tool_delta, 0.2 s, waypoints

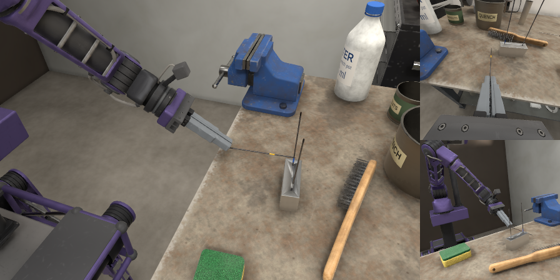R 11 448 495, 79 57 -22, -26 0 -96, 1. Camera 479, -3 66 75, 100 4 0

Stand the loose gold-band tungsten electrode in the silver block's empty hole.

R519500487500500500499
